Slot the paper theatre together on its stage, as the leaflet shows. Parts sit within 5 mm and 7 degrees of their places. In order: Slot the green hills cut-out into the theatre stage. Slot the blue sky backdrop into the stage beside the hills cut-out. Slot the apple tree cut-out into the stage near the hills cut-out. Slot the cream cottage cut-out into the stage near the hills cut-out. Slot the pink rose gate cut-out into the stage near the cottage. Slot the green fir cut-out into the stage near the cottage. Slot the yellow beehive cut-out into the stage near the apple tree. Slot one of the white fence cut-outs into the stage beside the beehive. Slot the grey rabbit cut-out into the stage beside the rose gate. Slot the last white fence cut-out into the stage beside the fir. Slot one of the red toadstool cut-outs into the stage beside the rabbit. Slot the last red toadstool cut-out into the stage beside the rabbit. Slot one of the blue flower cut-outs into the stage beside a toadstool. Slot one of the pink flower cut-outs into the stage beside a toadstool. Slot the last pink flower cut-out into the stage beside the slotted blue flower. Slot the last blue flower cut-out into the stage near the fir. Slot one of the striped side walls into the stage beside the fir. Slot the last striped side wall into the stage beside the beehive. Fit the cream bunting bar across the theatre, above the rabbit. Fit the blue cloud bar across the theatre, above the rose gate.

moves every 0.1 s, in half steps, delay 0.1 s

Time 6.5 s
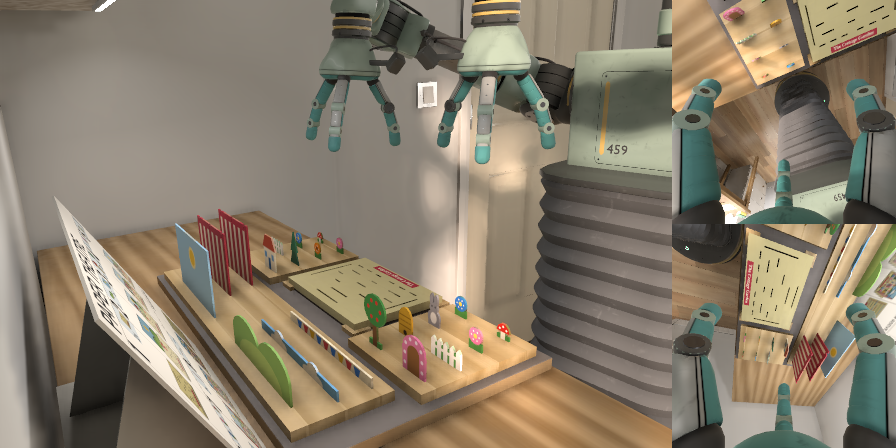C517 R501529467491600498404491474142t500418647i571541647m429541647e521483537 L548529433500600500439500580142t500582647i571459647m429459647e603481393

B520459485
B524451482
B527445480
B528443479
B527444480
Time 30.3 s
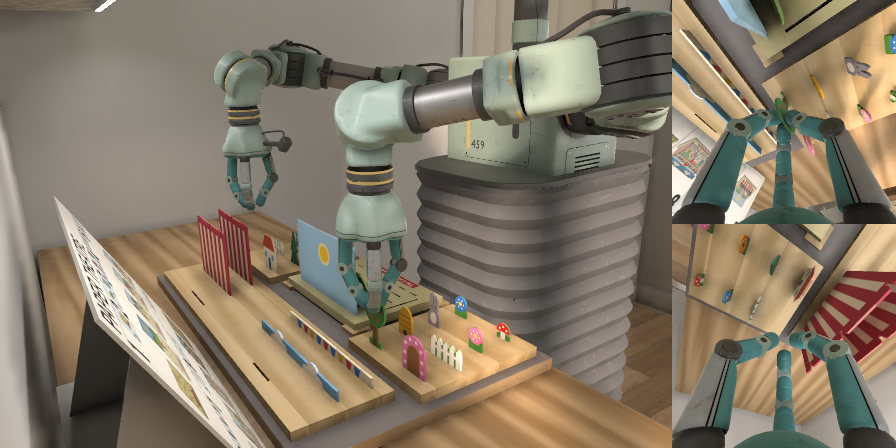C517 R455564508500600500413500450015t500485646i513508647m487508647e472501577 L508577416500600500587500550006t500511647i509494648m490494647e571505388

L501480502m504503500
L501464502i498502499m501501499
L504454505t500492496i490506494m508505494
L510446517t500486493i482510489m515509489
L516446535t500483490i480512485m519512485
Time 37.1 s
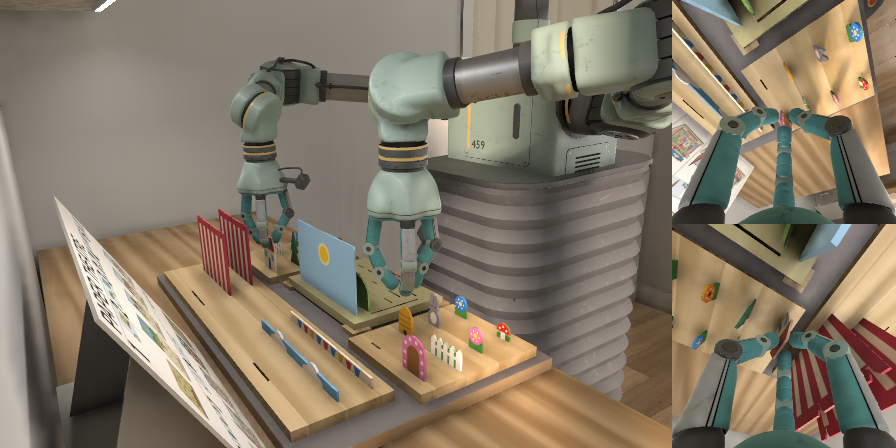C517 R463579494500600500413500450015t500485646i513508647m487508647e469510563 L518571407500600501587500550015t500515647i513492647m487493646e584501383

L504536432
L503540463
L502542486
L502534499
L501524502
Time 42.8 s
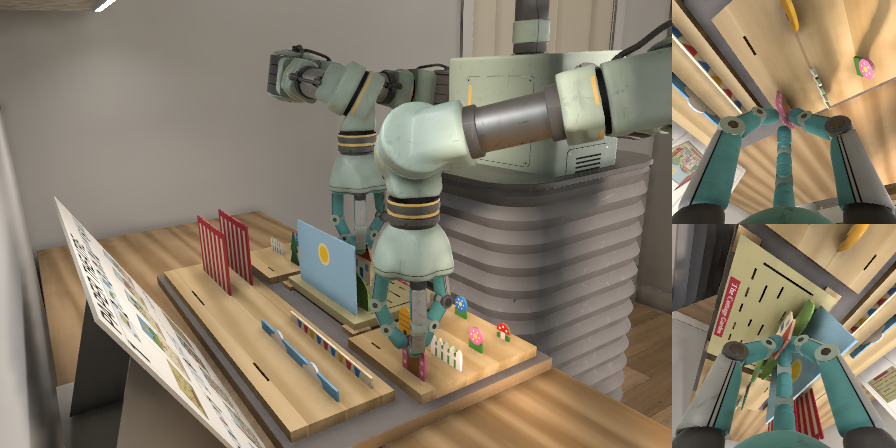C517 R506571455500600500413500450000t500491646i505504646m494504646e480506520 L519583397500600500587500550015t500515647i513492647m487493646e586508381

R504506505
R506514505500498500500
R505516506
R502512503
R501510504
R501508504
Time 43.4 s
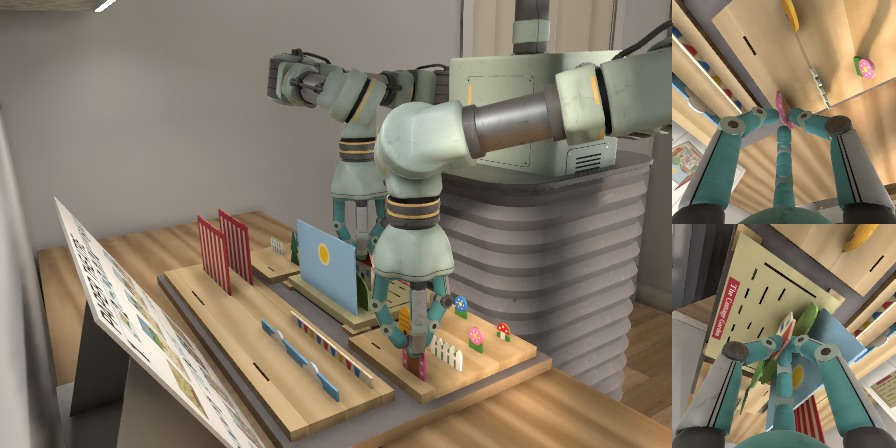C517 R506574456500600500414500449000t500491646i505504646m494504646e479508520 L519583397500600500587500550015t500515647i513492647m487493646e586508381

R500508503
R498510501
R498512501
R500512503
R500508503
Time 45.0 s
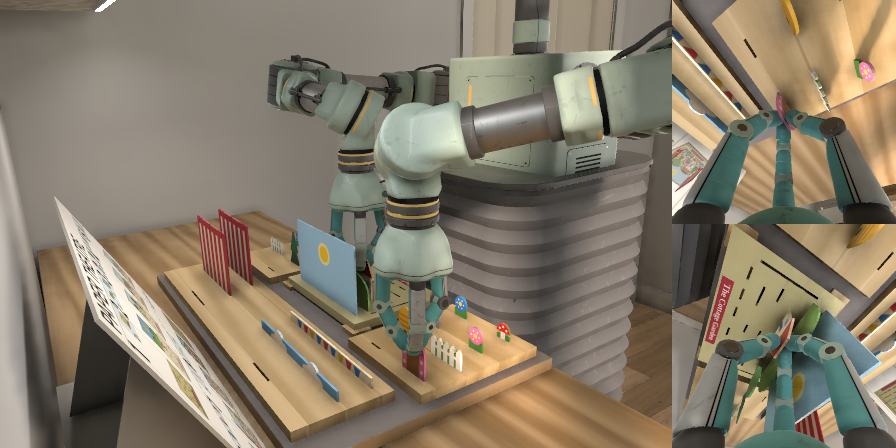C517 R505578455500600500414500449009t500485646i509506646m490506646e479510520 L519583398500600500587500550004t500511647i507495647m491494646e585508381

R501466504m497501501 L502462503
R498458511i503501501 L501452504t500493497m505504497
R485458534 L497446520m504505498
R469462558 L491444539t500494497i495506496
R453468585i501500500e469488586 L488446571498500501500
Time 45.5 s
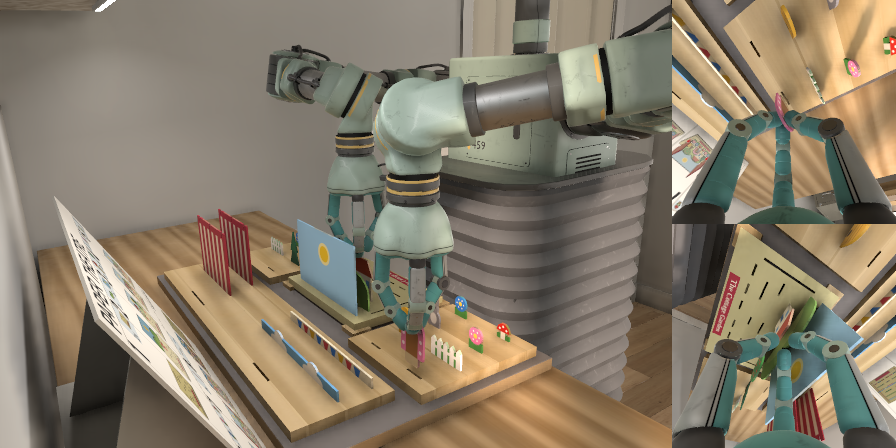C517 R503570458500600500414500449014t500485646i513508647m488507646e477504526 L518574400500600500587500550002t500509647i507495646m493494646e585502382

R444474602 L485452596
R437480609 L490464614498500501500
R434486609t500500501 L495476621500500503500
R432494606 L507488620498500504500
R429504603 L514498619
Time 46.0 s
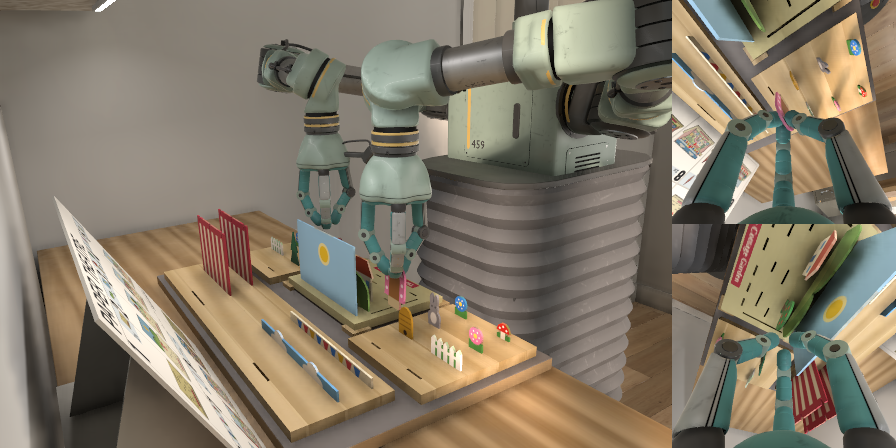C517 R489565482500600500414500449014t500485647i513508647m487507646e471501553 L515566423498600499587502550002t500510647i507495646m493495646e575497388

R431520594 L515506621500500503500
R438532581500502500500 L508512621500500503500
R456546555 L493514618500500503500e417518552
R477554530 L476516612500500503500
R493556510 L461516601500500503500
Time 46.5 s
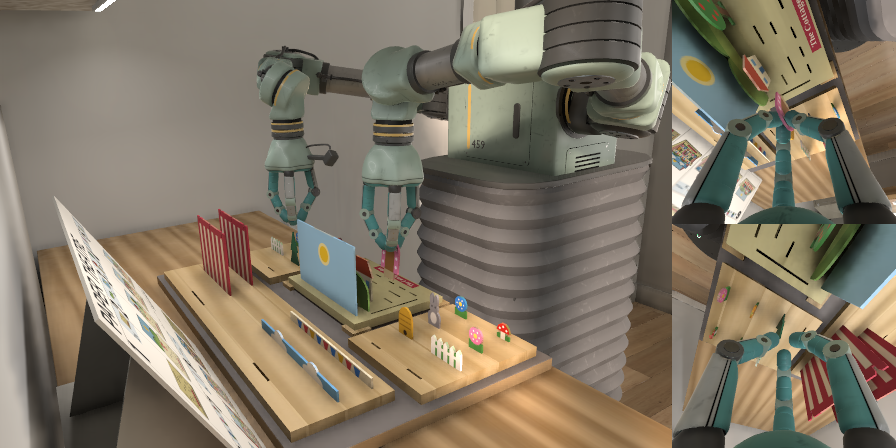C517 R474573500500600499413500450014t500485647i513508647m487507646e470506571 L516568452496600497587505550002t500510647i507495646m493495646e557498399

R501552502 L457518589500500503500t500493497i496506497m503506497
R503540500 L463520565
R504528499 L475522544
R504514499 L490522520i494505496m505503497
L498518507
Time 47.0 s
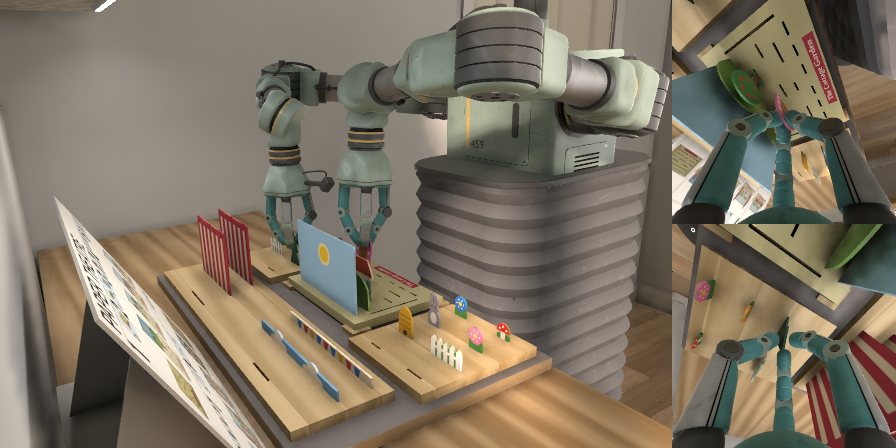C517 R474583501500600500413500450014t500485647i513508647m487507646e470512570 L507573469495600496587506550002t500510647i507495646m493495646e544502411

L502510499
hold
hold
hold
hold
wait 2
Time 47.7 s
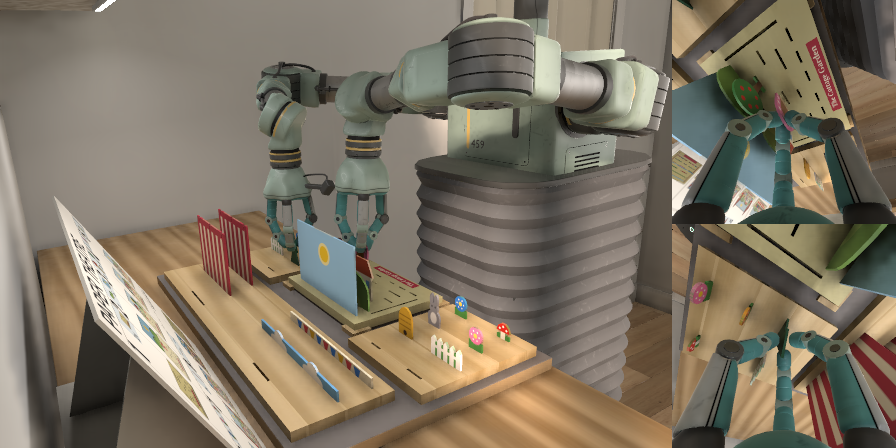C517 R474584501500600500413500450014t500485647i513508647m487507646e470512570 L507575469494600497586507550002t500509647i507495646m493494646e544503411

hold
Lm504505497
R505496496
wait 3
L508506501
L511514502500498500500
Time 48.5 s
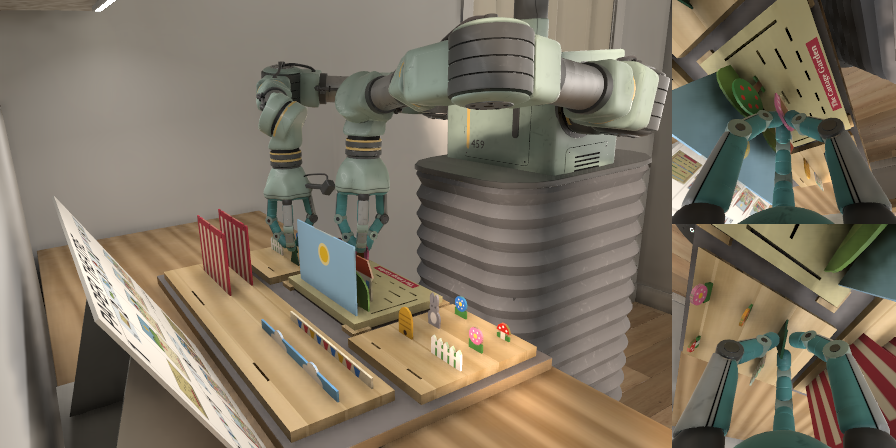C517 R474584501500600500413500450014t500485647i513508647m487507646e470512570 L507575469494600497586507550002t500509647i507495646m493495646e544503411

L511516502
L507512500
L503510498
L502510496500500503500
L500510497494500509500
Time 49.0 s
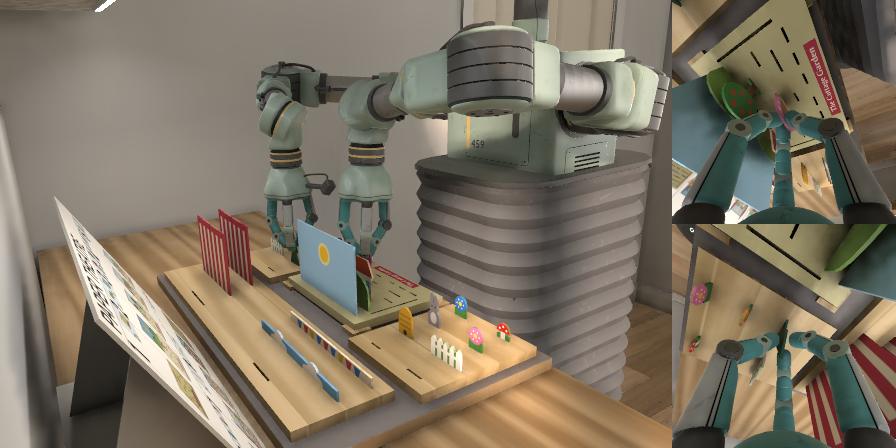C517 R474584501500600500413500450014t500485647i513508647m487507646e470512570 L508579469494600497586507551002t500509647i507495646m493495646e544506410

L499510498490500517500
L499510498487500522500
L499510498487500522500
R502498499 L502506499492500516500
L502502499
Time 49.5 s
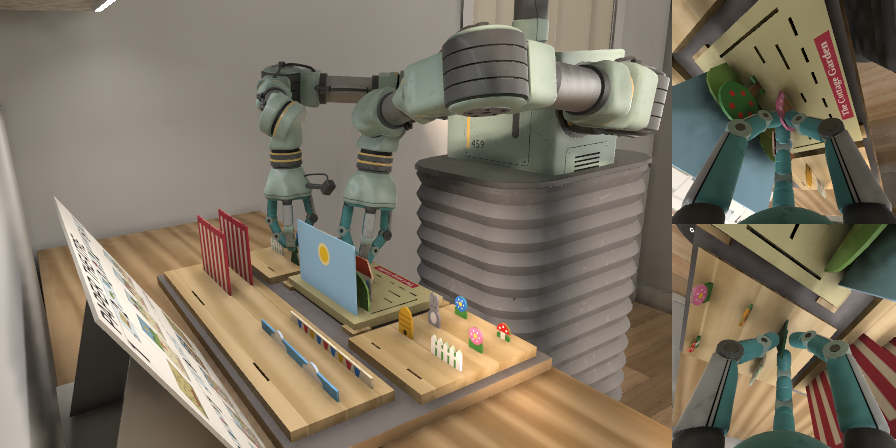C517 R474584501500600500413500450014t500485647i513508647m487507646e470512570 L507582468481597488584523549002t500509647i507495646m493494646e542505412

hold
hold
hold
hold
hold
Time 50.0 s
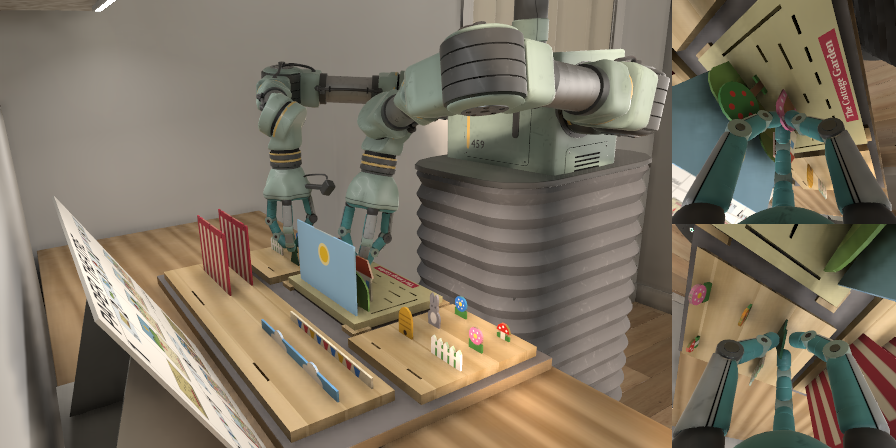C517 R474584501500600500413500450014t500485647i513508647m487507646e470512570 L507582468479597488584524549002t500509647i507495646m493494646e542505412

R506498501t500506500i496497500m504498500 Lt500494497i494505496m504504497
R506500501 L502496499t500497498i498503498m501502499
R506500501t500506500i495497500m504498500 L500496497t500503499i504500499m497500500
Rt500501500 L500494497t500506500i507498500m494498501
Rt500504497i495497497m504497497 L502488499t500506500m494498501
Rt500507496i493495495m507495495 L506478501i505498501
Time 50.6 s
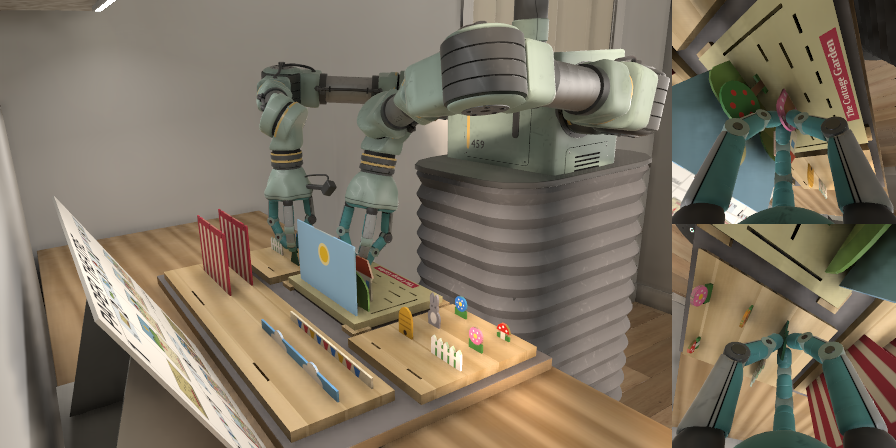C517 R474584501500600500413500450006t500489648i510506647m491506647e470512570 L506582468479597488584524549010t500514646i511494646m489493646e543504412

Rm506495496 L508466501t500501500
R503496500t500507497i496496497 L514456495i501500500
R503488500 L522448473500500497500
R504476499i497495498m504495498 L529444446504500495500e553474448
R503462498 L537454415504500492500e577484423
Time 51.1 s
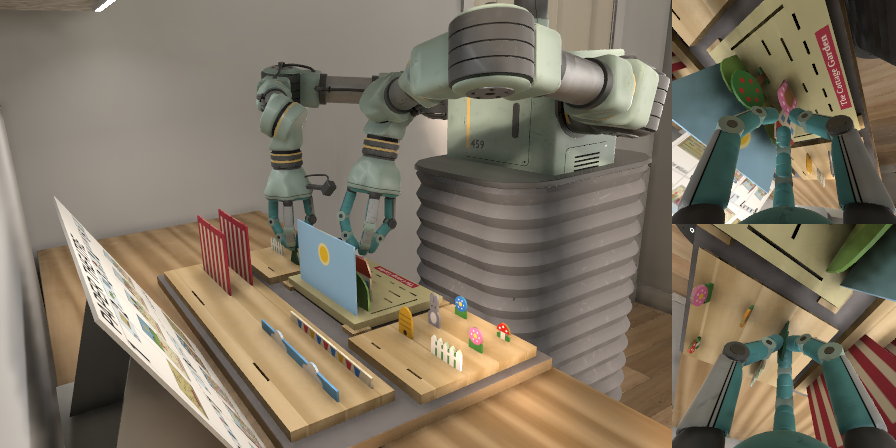C517 R474583501500600500413500450003t500490647i507505646m493505645e470511570 L509573465480597488584523549016t500516647i514492646m486492647e548497408

R505452494 L540466393506500491500
R520452483i495496497m505496497 L543480383504500489500
R540456470 L540486380506500488500
R567464450500500503500 L539488381506502488500
R589472436 L539488381506500488500
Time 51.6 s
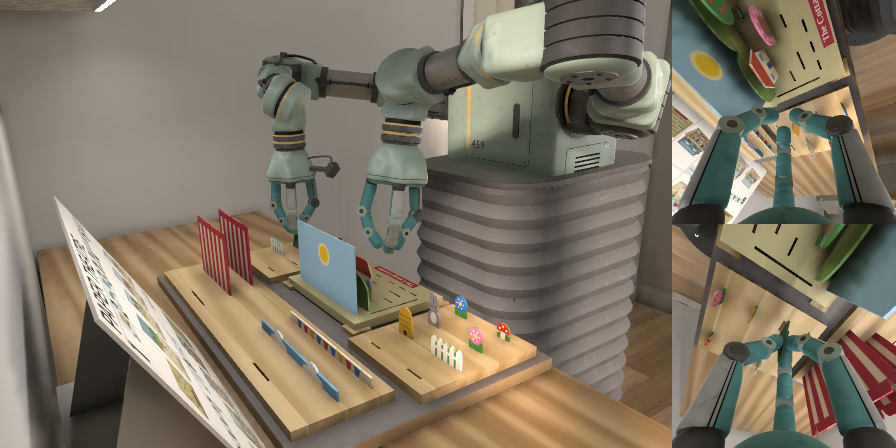C517 R479573497500600500413500450002t500491647i507506646m493506646e470505565 L518567440488599493585514550016t500516647i514492646m486492647e572496389

R605482430500500503500 L542488382506500488500
R609490432498500504500e507504395 L544490382506500488500
R609496432e512510392 L544490388506500491500
R603502428497500502500e520512386 L541490395504500492500
R589504416497498502500e527510382 L533492413502500493500
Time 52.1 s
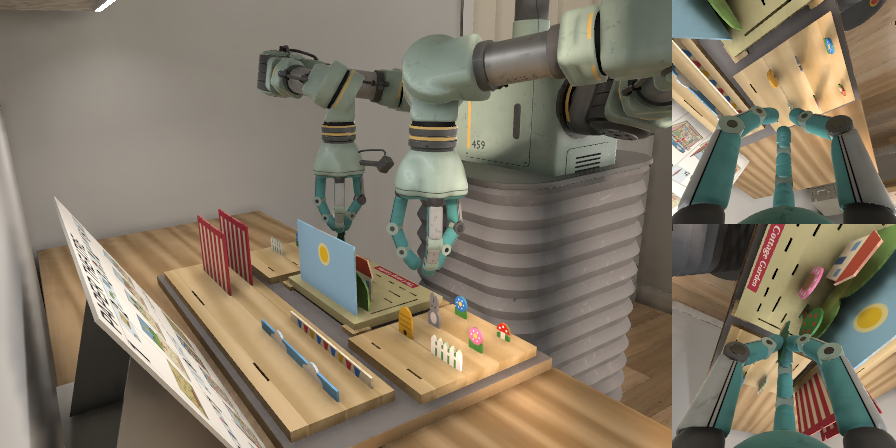C517 R503571481497600499413496450002t500491647i507506646m493506646e472505540 L528565412497600499586503550016t500516647i514492646m486492647e594497380

R571506405497500502500e538510380 L525494436
R547504395497500502500e542508389 L516496458500502497500
R527506395497500502500e544506402 L513496470
R511508414e535510429 L506496485499500498500
R505512439
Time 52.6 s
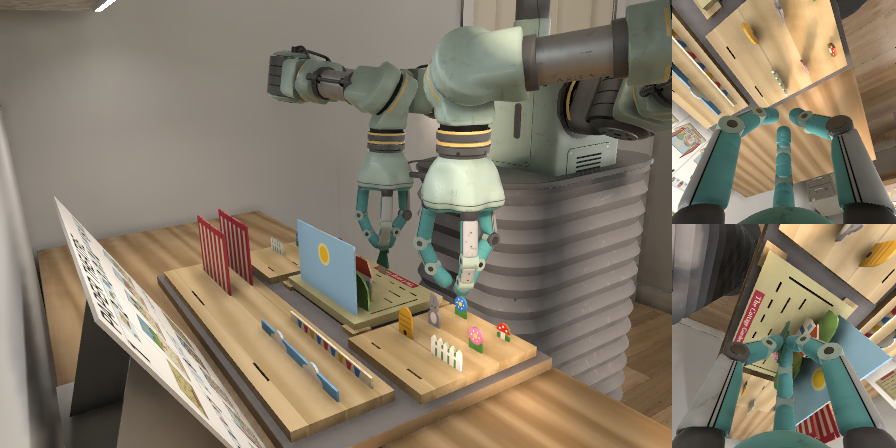C517 R516572457494600498414494450002t500491647i507506646m493506646e482506515 L533564399499600501587500550016t500516647i514492646m486492647e601498379

R500514470 L501496504
R500516490498500501500
hold
hold
hold
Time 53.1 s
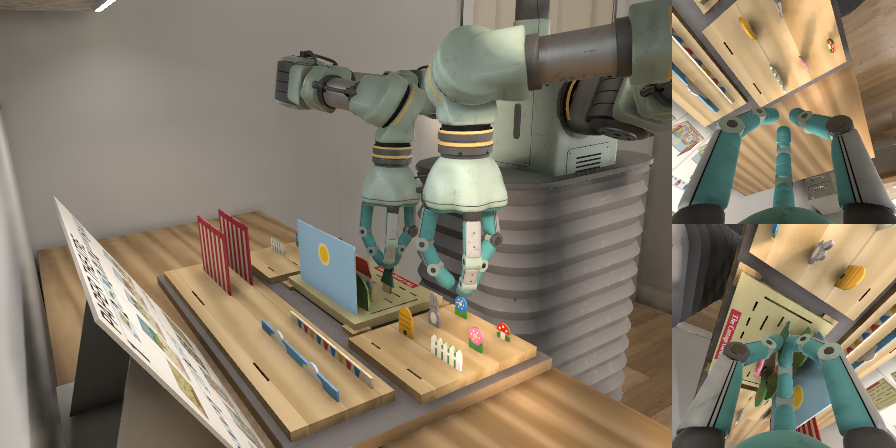C517 R516576450494600497414493450002t500491647i507506646m493506646e484509512 L533564398500600500587500550016t500516647i514492646m486492647e601498379

hold
Ri495495497m504495497
R500498503
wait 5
R500498507 L499496506
L498496507
hold
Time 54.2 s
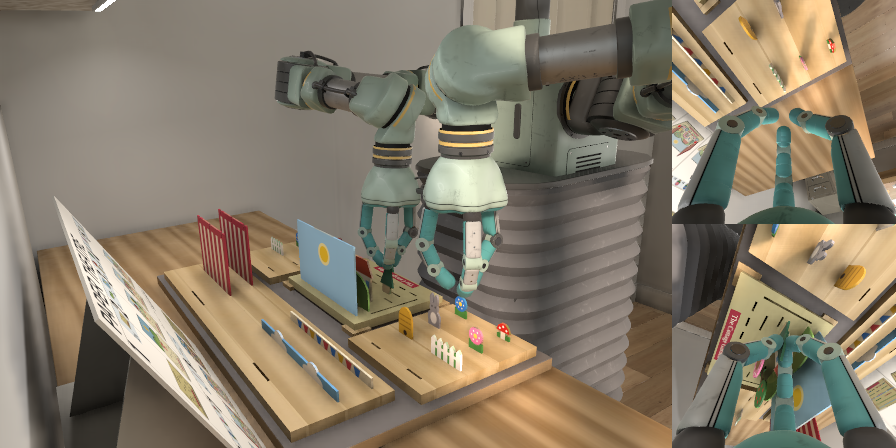C517 R516576451494600497414493450002t500491647i507505646m493505646e483509512 L533564399500600500587500550016t500516647i514492646m486492647e601497379

hold
hold
R505506504
R509514506
R509518506
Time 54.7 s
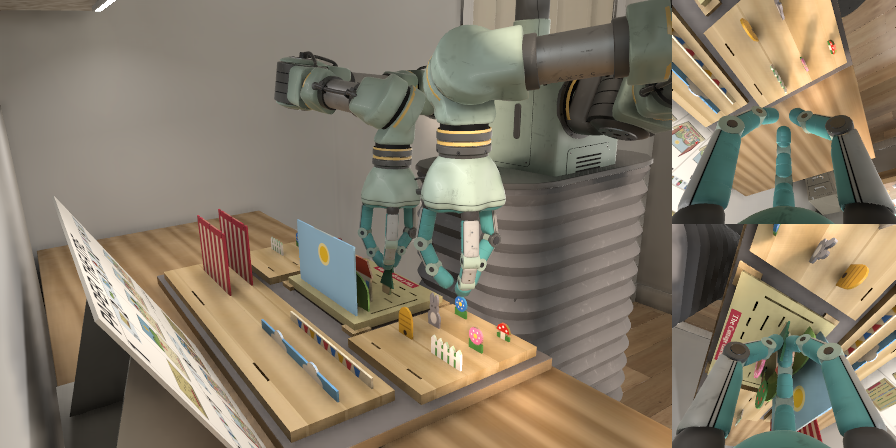C517 R517577451494600497414493450002t500491647i507505646m493505646e483510512 L533564399500600500587500550016t500516647i514492646m486492647e600497379

R504512505
R501510504
R498508504498500501500
R498508504494500509500i496495497m503494497
R498510501490500517500
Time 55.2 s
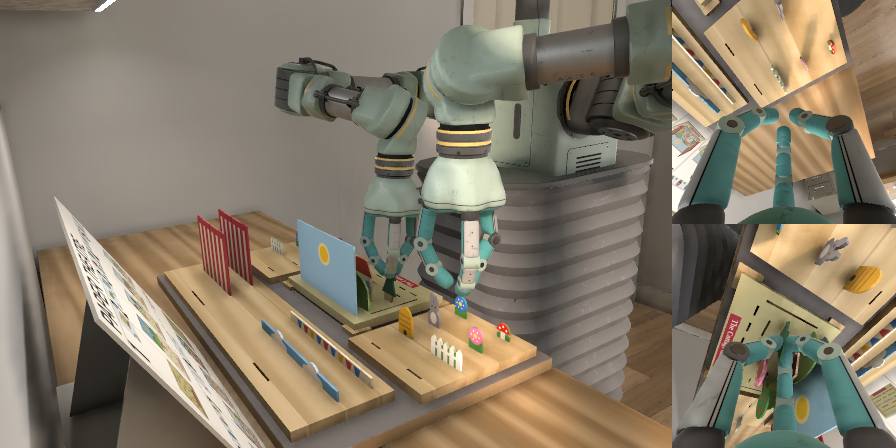C517 R517581451492600496414491450002t500491647i507505646m493505646e483511512 L533564399500600500587500550016t500516647i514492646m486492647e600497379

R500512500487500522500i495496497m504496497
R501512502487500522500
hold
hold
R498498501498500501500
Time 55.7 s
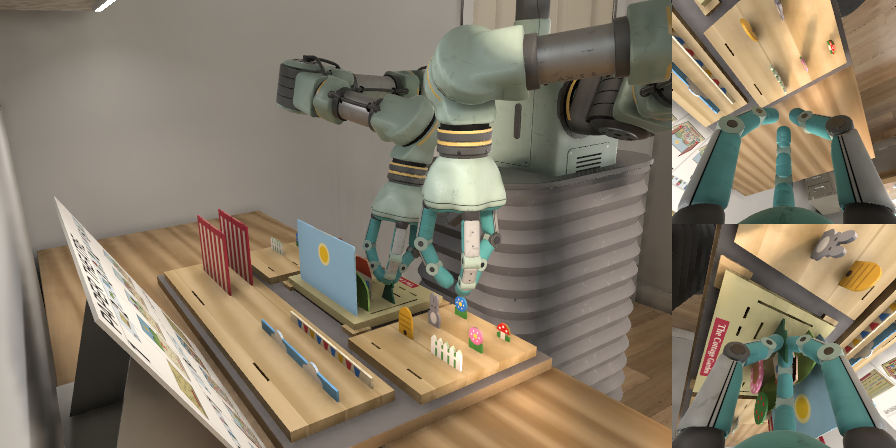C517 R516583451479597488416476451002t500491647i507506646m493506646e484510510 L533564399500600500587500550016t500516647i514492646m486492647e600497379

hold
hold
hold
hold
hold
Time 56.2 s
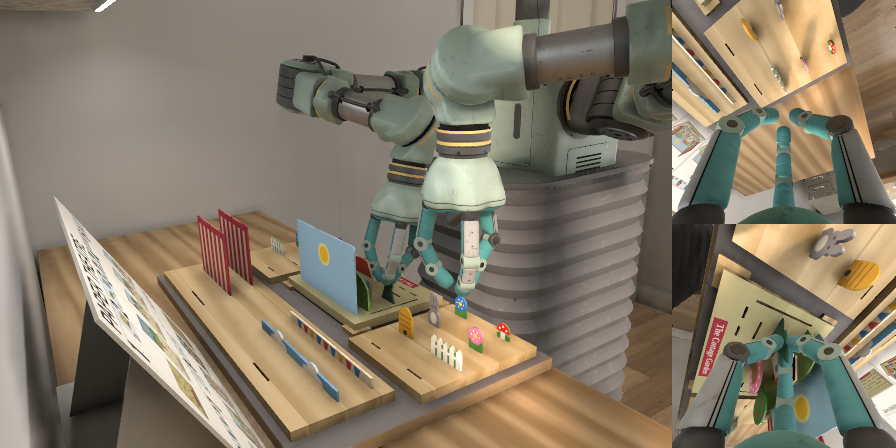C517 R516583451479597488416476451002t500491647i507506646m493506646e484510510 L533564399500600500587500550016t500516647i514492646m486492647e600497379

hold
hold
Rt500506497i496496497
R500496503t500502498i499497498m501497498
Rt500497500i504500500m496500500
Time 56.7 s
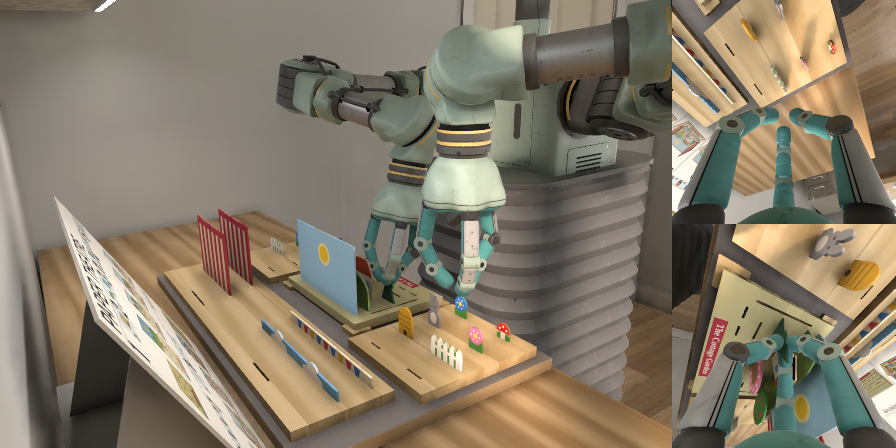C517 R516583451479597488416476451003t500490646i507506646m493506646e484510510 L533564399500600500587500550016t500516647i514492646m486492647e600497379

R498494501t500494500i506502501m494502501
R500488503i507502501m493502501
R504478505t500496500 L501498504
R508464507t500499500i502500500m498501500 L497498510
R509452508 L493500518
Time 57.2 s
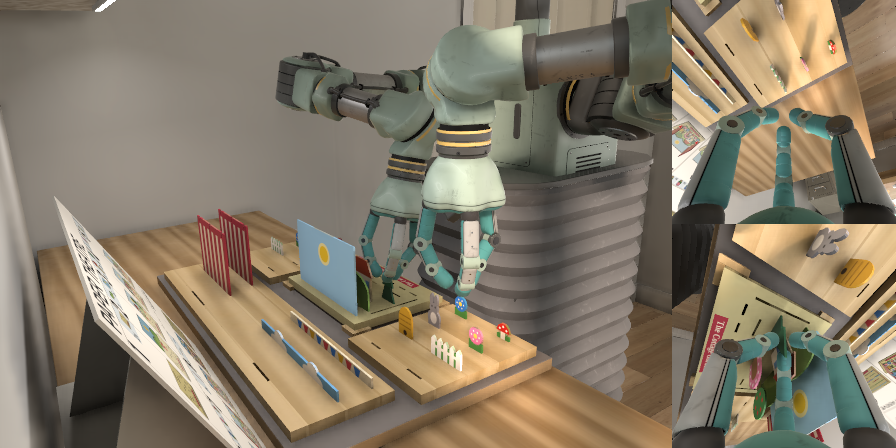C517 R516580451479597488416476451016t500484646i514508647m486508646e485508511 L533564399500600500587500550016t500516647i514492646m486492647e600498379

R507446512e500474507 L488504527
R501448522502500499500 L483510538
R481456542502500496500 L474516552
R459466565502500496500 L465522566
R440480587504500495500 L455528581
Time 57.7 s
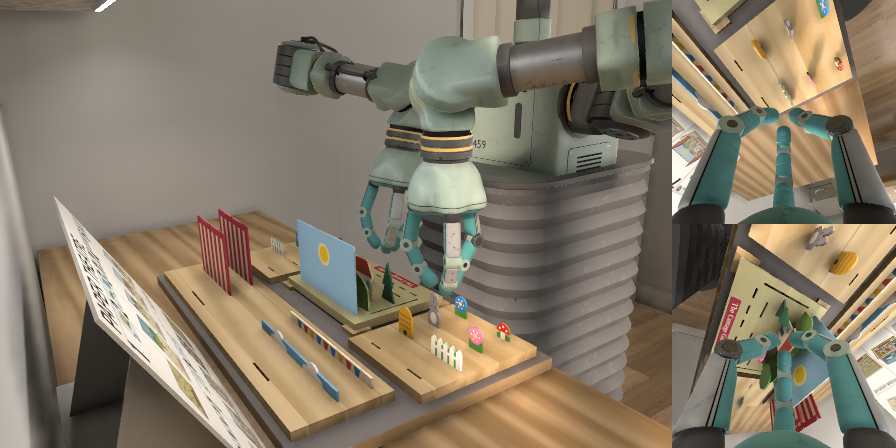C517 R514569458480597489416477451016t500484646i514508647m486508646e481501519 L528568408500600500587500550016t500516647i514492646m486492647e591498381

R430490597504500492500 L453536585
R425498601506500491500 L462548573
R424500599506500491500e465514621 L472554553
R425504596506500491500 L487552530
R425508596506500491500 L496542511
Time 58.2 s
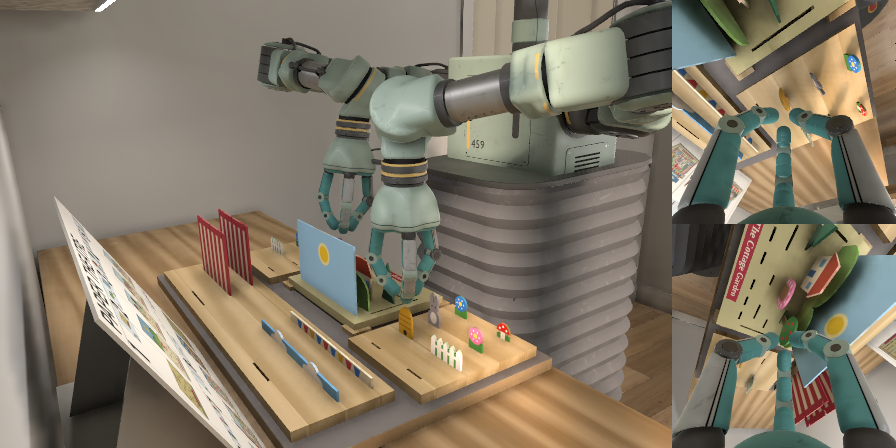C517 R496569481487599492414485450016t500484646i514508647m486508646e472502547 L519579423500600500587500550016t500516647i514492646m486492647e576504385

R423512595506500491500 L501530502
R422516593507500490500 L503520500
R422518593507500490500 L503510500
R423522595507500492500
R425526593505500494500
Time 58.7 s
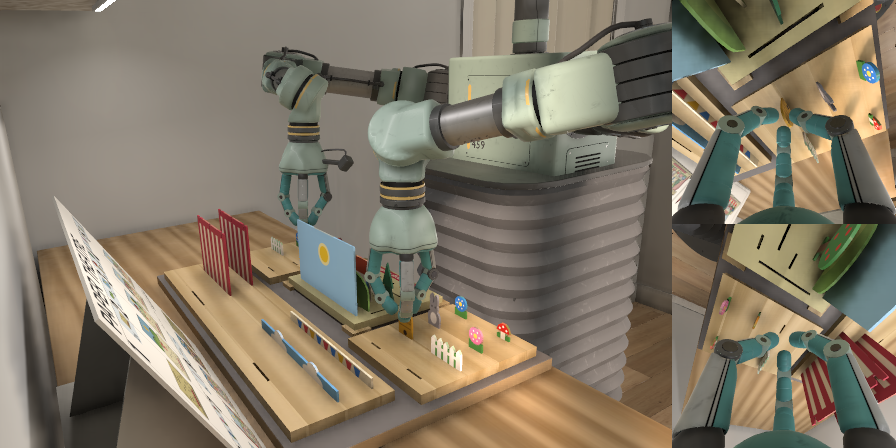C517 R477573503496600497414495450016t500484646i514508647m486508646e471505574 L519584423500600500587500550016t500516647i514492646m486492647e576508385

R427532589505500494500
R439538575504502495500
R454542559503502498500
R475544534502500499500
R491542514 L503498500
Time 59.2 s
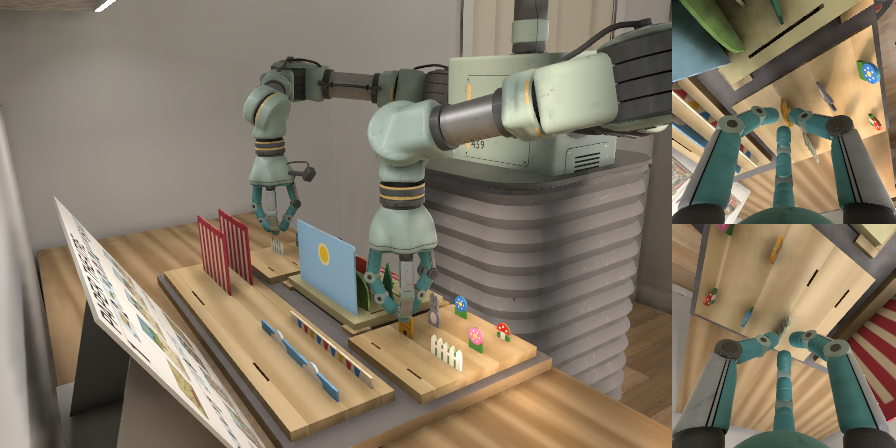C517 R464583519500600500413500450016t500484646i514508647m486508646e474510588 L519584423500600500587500550016t500516647i514492646m486492647e576508385

R501534502
R502524499
R502512499
hold
hold
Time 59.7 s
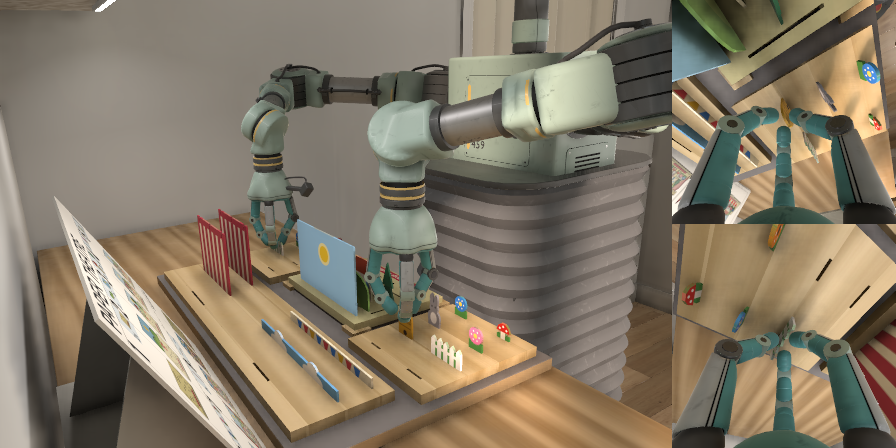C517 R463588520500600500413500450016t500484646i514508647m486508646e473514588 L519584423500600500587500550016t500516647i514492646m486492647e576508385

hold
hold
R504496499
R503496498 L503498498
R503496498
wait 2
L503500500t500496500i497502500m504503500
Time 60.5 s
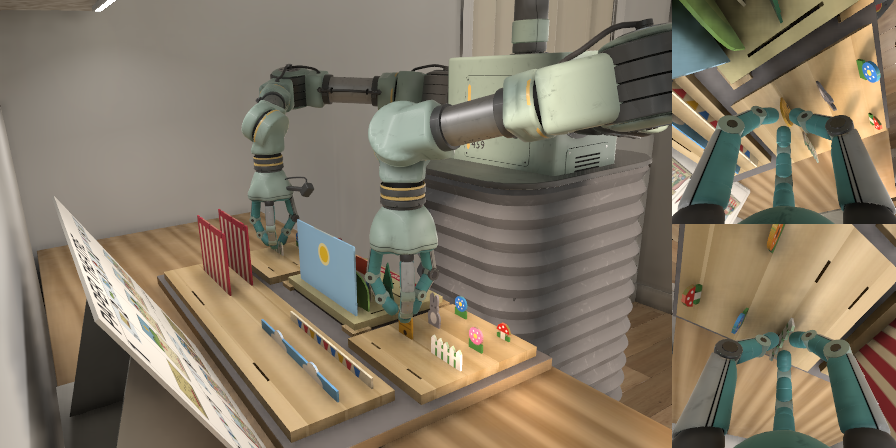C517 R463588519500600500413500450016t500484646i514508647m486508646e473513587 L519584423500600500587500550016t500516647i514492646m486492647e576508385

L504502502t500495500i496502500
Lt500495500i496502500m505503500
L504498502t500495500i496502500m505503500
L503490500t500500499i496502500m505503500
L503480500t500498498i497502498m503502497
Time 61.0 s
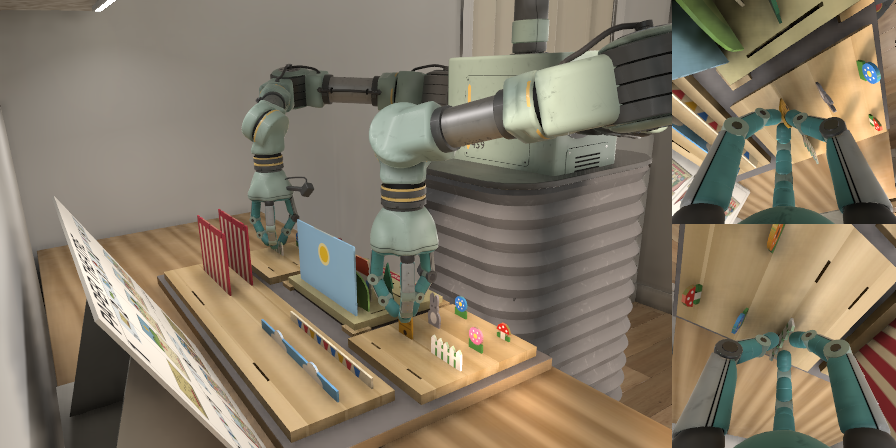C517 R463588519500600500413500450016t500484646i514508647m486508646e473513587 L519584423500600500587500550006t500511647i510494647m491494648e576508385

L503466500t500494497i494504496m507505495
L502452503t500493497m505504496
L498440517m504504497
L492434533
L485432561498500501500i497504498
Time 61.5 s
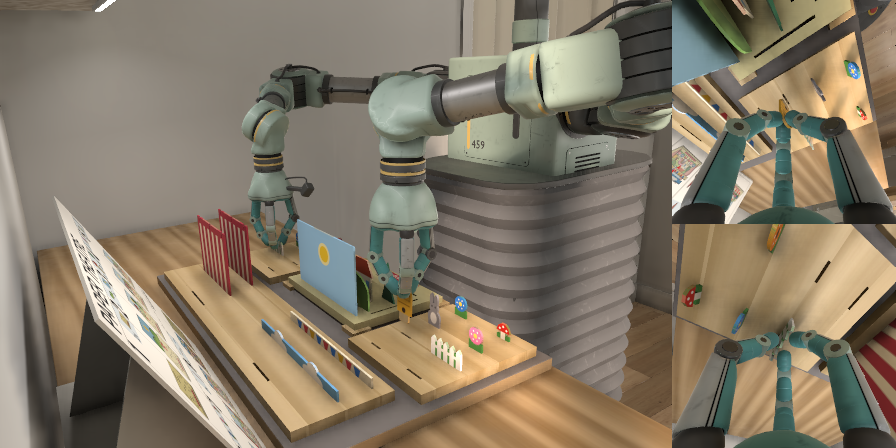C517 R463588519500600500413500450016t500484646i514508647m486508646e473513587 L519573426500600500587500550002t500510646i507495646m493495646e576501386

L481434584498500504500
L480440600498500504500
L482448606498500504500
L482462610498500504500
L482476613496500505500i497505498m503505498
